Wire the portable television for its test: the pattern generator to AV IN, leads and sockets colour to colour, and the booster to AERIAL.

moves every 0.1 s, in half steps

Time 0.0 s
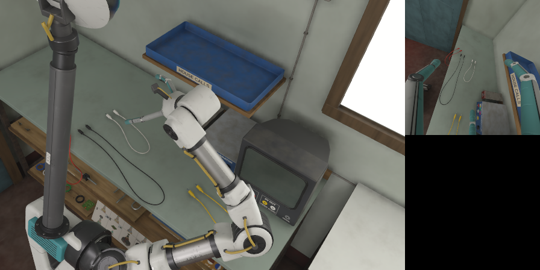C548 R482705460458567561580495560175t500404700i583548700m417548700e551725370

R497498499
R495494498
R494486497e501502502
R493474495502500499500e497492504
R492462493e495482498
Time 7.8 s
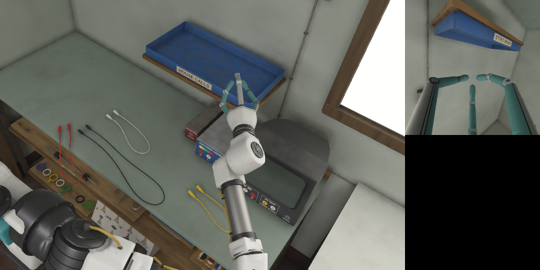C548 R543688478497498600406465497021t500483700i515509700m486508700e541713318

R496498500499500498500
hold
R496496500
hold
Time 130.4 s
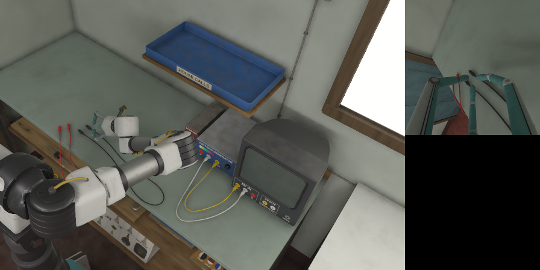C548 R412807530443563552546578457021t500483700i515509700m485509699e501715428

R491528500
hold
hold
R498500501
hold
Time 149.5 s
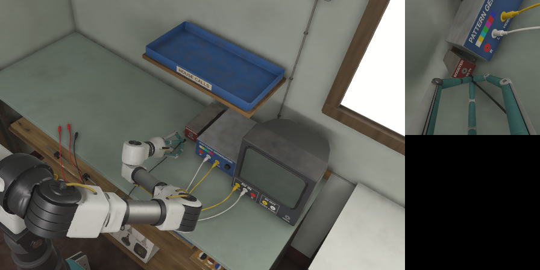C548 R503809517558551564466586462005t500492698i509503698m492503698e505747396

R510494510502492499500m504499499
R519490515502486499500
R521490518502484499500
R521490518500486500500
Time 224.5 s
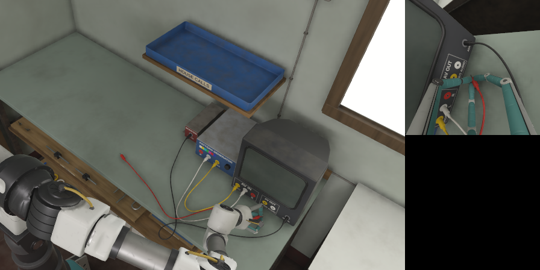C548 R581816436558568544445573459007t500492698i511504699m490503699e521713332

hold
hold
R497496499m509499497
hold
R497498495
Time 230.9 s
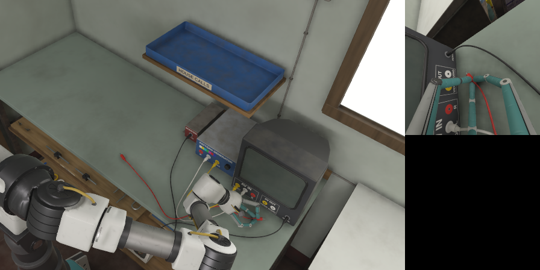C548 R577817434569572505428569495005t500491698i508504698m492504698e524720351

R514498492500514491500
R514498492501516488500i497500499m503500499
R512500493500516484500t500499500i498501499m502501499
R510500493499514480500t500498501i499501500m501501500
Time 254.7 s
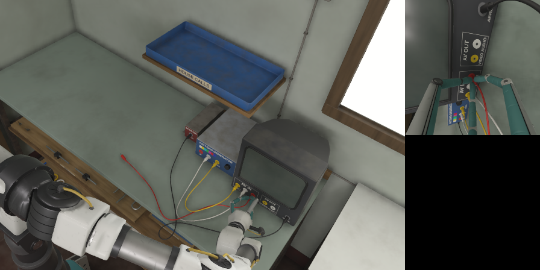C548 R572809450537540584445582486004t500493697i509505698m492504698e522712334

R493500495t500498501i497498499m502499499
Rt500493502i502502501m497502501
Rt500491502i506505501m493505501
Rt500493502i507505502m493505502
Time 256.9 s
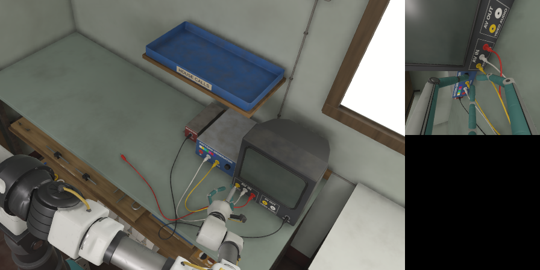C548 R547797452527544586453584472022t500482700i515509699m485508700e518706323

R371502551488470490500
R372500552488468490500e512510532
R372498552487466489500e513510534
R373496554489462488500e515510542
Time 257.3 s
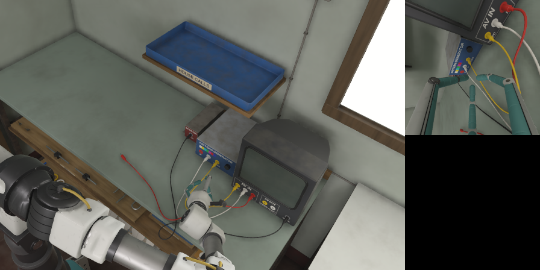C548 R524798460513550586465583457022t500482700i515509699m485508700e520708327

R372496552489460488500
R374496553492458489500
R377494554492458489500
R381494552493456488500
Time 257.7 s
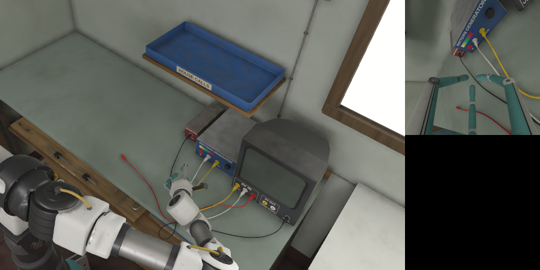C548 R502799469496554584483582446022t500482700i515509699m485508700e523710337

R384494550493456488500
R388498548495454487500
R389500547496454488500
R395504545496454488500
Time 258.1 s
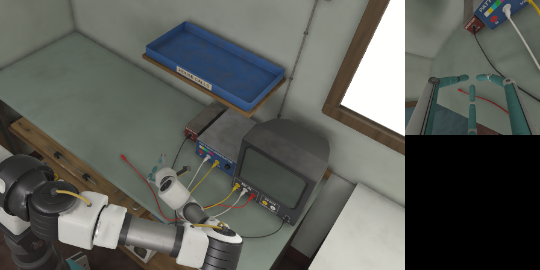C548 R482799478477558578506581442022t500482700i515509699m485508700e526709352

R398506543496456488500
R402510541499456489500
R403514538499456489500
R413520533500460491500
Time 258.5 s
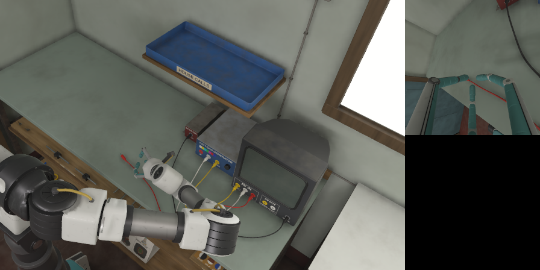C548 R464802485461561569527579445022t500482700i515509699m485508700e526714365

R425522529500466491500
R449530518500478496500
R473532510501488497500
R491526500
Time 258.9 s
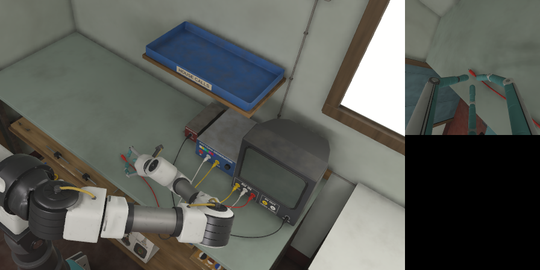C548 R453807488453563562538578450022t500482700i515509699m485508700e524721373

R497512499
hold
hold
R496498500
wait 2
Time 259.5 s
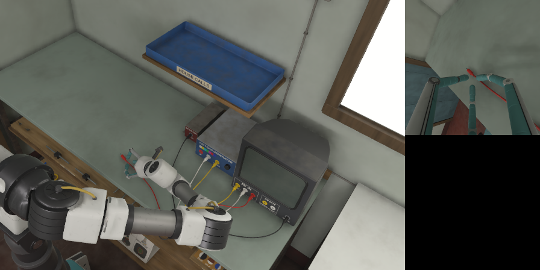C548 R453809488452563562538578451022t500482700i515509699m485508700e523724372

R490500507504500503500
R483506516507500505500
R474512527512500510500
R469516535516502512500
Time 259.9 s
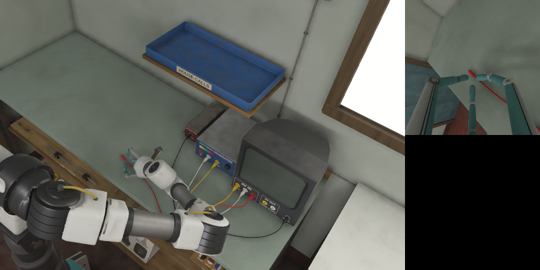C548 R451810491451559564536581453022t500482700i515509699m485508700e521730371

R470522534516502512500
R474524527512502510500
R481524519
R489522513
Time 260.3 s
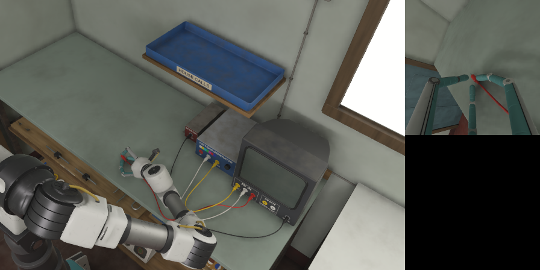C548 R447814496447551568531586459022t500482700i515509699m485508700e514745369

R494520506
R496516502
hold
Rm501504500
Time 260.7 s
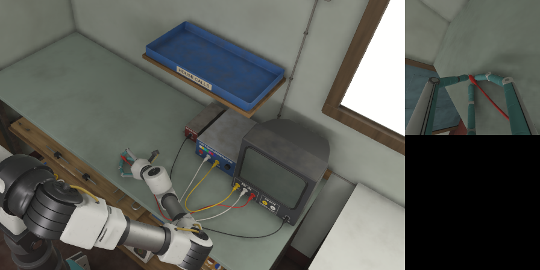C548 R446817497448550569531586460019t500482700i514505698m485504699e512748369

R496506500i501505501m500506500
Rt500504500i499504502m504504501
Rt500504499i498503500m504502500
Rt500507497i492500498m509499498
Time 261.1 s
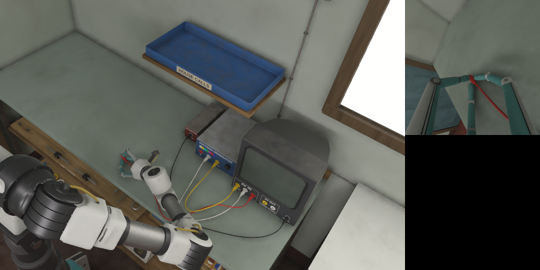C548 R446817497448551569531586460013t500486699i513503698m488503698e512748369

Rt500507498i491499498m509499498
Rt500505499i493500499
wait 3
R497500499
R497498499
R497496499
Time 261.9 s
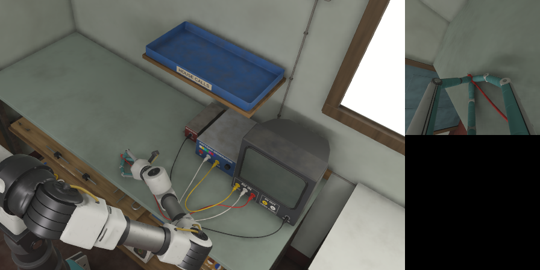C548 R446817497448551569531586460005t500490698i509502697m492502698e512748369

R497492499
R497484499
R496476497i495499498m504499498
R498468496i496499499m504499499
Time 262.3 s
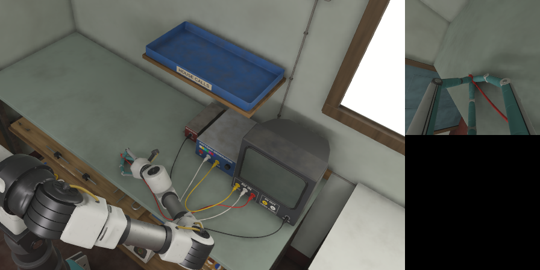C548 R446815497448551568531586459004t500492698i508503698m492503698e513746369

R502462495
R503460494i496500499
R500470496
hold
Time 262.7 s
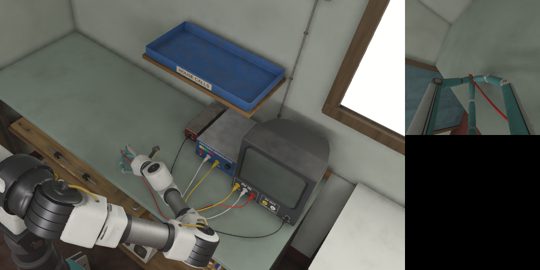C548 R447809496448551568531586459004t500492698i509503698m492503698e516741369

hold
hold
R503496501503504501500
R510496506503510501500
R519494510505516502500
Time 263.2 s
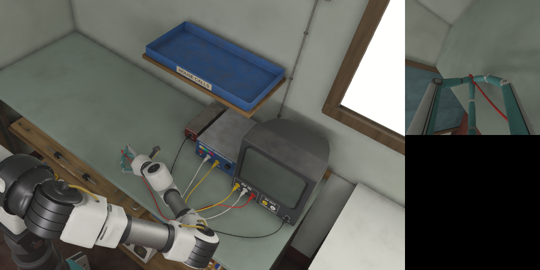C548 R448809497449550570529587460004t500492698i508504698m492503698e516742368

R526492515505520502500
R533494519505526502500
R538492521505528502500
R540494520504530500500
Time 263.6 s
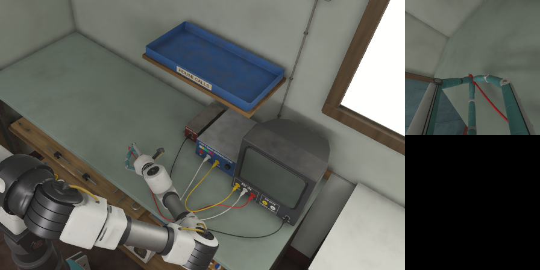C548 R454808500459547578522588459004t500492698i508504698m492503698e516742366

R540492520504532498500
R541492517503532496500e516470517
R540494515501532497500
R541496512500532496500
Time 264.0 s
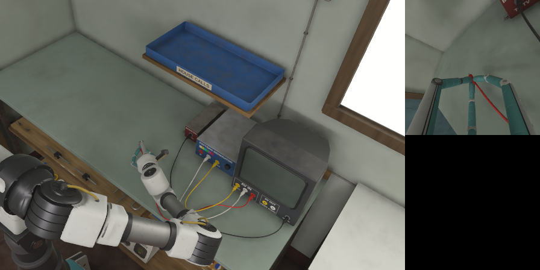C548 R463807504475546585515589456004t500492698i508504698m492503698e518738369

R542496511500532496500
R543498509502532495500
R541498505502532495500
R542498503501532493500
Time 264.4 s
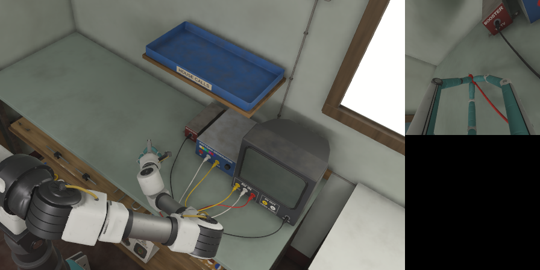C548 R473807506493546589509589455004t500492698i508504698m492503698e519736372

R542498503501532493500
R544498502498532492500
R542498498498532492500
R544496497498532492500
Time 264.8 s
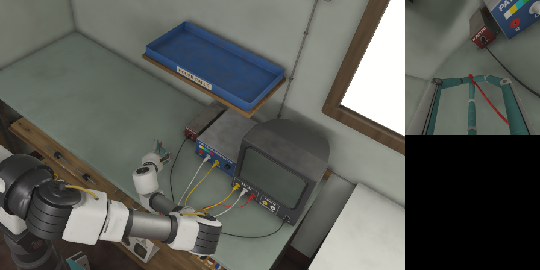C548 R482807506512546588504588453004t500492698i508504698m492503698e518736375

R543498495500530491500
R544498493498530492500
R544498490497530490500
R548498488497532490500
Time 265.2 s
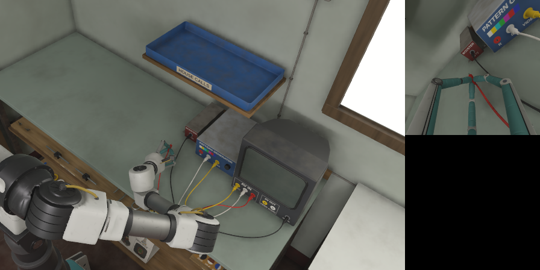C548 R492807505530546583499588452004t500492698i508504698m492503698e517738377

R552500486496530488500e494506514
R554502483496530488500
R553504481494526489500
R548506479494524489500
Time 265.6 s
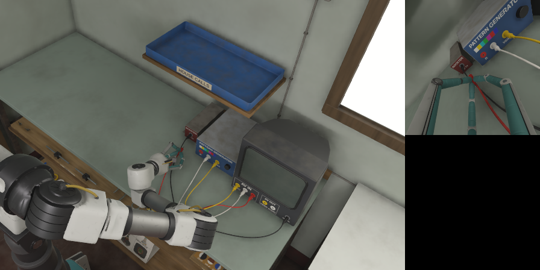C548 R503808501547546575496587450004t500492698i508504698m492503698e516740379

R546504480494522489500
R540504481495518491500
R536502483496516493500
R530500484496514493500
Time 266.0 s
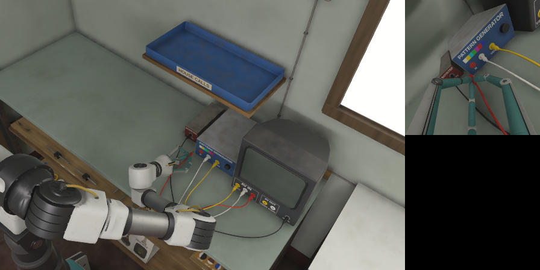C548 R511809498558545568495585448004t500492698i508504698m492503698e515741380

R525500487497512495500
R514500492498508496500
hold
hold
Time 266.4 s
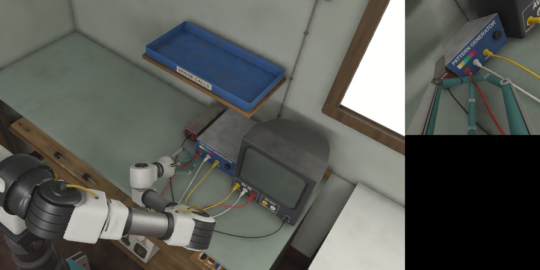C548 R515809496563545564494585447004t500492698i508504698m492503698e514742380

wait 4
R500498500
hold
hold
R497496499
hold
hold
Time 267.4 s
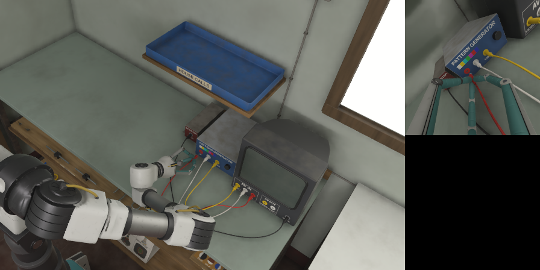C548 R515809496563545564494585447004t500492698i508504698m492503698e514742380

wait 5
R502496504500498500500m505499498
R506496508500494500500i495499498
R510494510
R510494510499494498500
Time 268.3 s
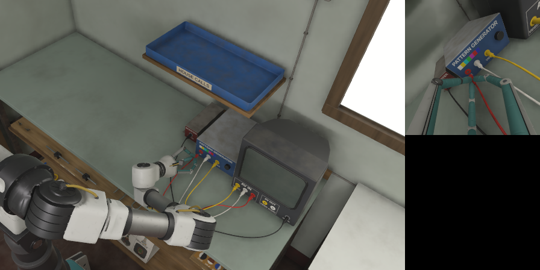C548 R517809497561545565495585447004t500492698i508503698m492503698e515741379

R506496508
R503500505500496500500
R500502504
R500502504
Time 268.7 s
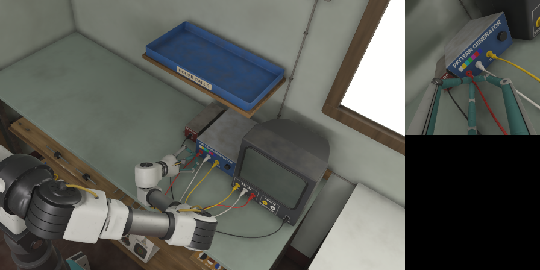C548 R518809498560545566496585447004t500492698i508503698m492503698e515740379

R500500504
R501500506
R501498506
R503496505
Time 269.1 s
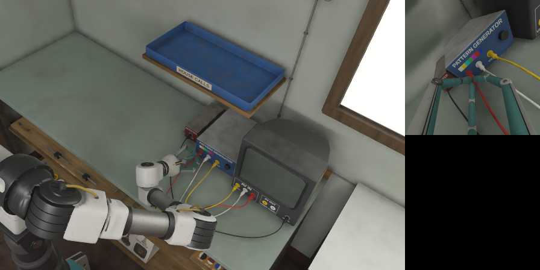C548 R518810499560545566496585447004t500492698i508504698m492503698e515740380

R502494504
hold
hold
hold
R504496507t500501499i495498498m506498498
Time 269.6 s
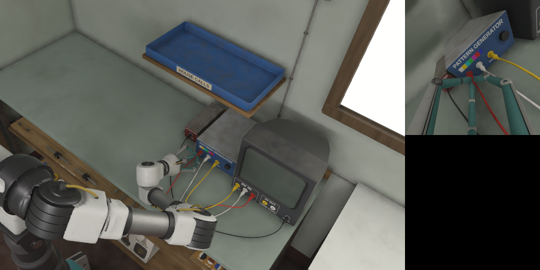C548 R519809500560545566496585447004t500492698i508504697m492503698e515740380

R506496511
R508496514e501492511
R510496515t500501500i495498499
R513494516i496498499m505499498
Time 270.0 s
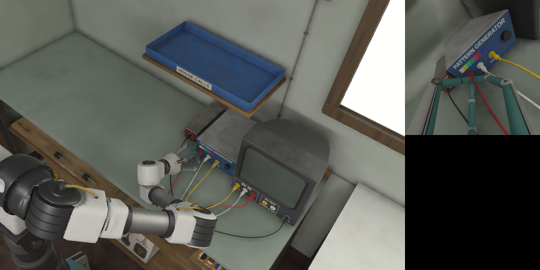C548 R519809501560545566496584447004t500493697i508505697m492503698e515739381

R514492518
R513490516
R510490515
R507490512
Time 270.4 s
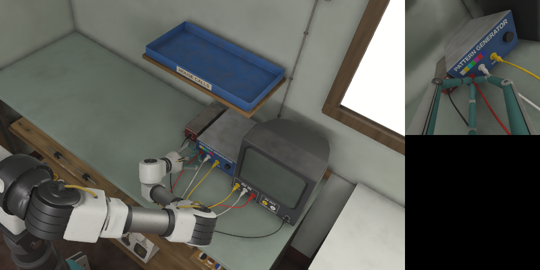C548 R521809502560545566496584446004t500493697i507506697m491505697e516739382

R506490511
hold
hold
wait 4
R500496504
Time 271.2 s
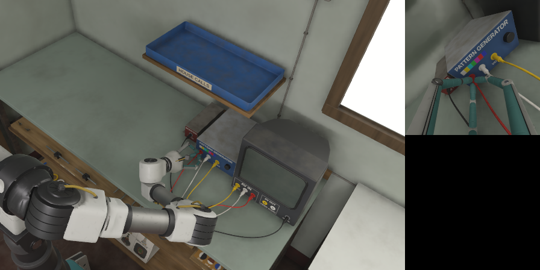C548 R521809502560546566496584446005t500493697i507507697m491506697e516738382

R498498501
R494500497
R493500495t500499500
R493500495t500497501i498498500m502499500
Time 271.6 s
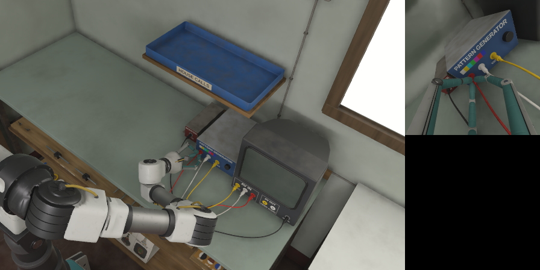C548 R520809502560545566496584447004t500493697i509505697m492503697e515739382

Rt500493502i503502501m497503501
Rt500491502i506504502m493505502
R497498499i506504502m493505502
Rt500496501
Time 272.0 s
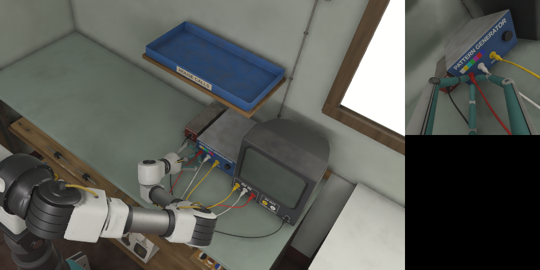C548 R520809502560545567496585447019t500484699i514508699m486507699e515739381

hold
R498496501
R498494501
hold
hold
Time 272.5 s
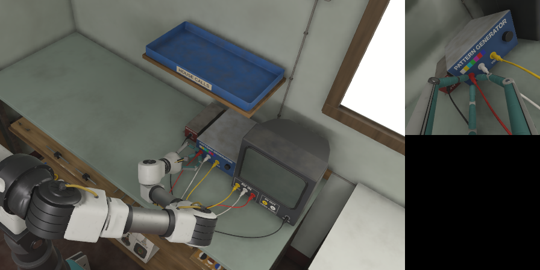C548 R520809502560545567496585447022t500483700i515508700m485508700e515739382

hold
R493486499
R487474498t500498500i502501500m498501500
R484458491t500492500i507504500m493504500
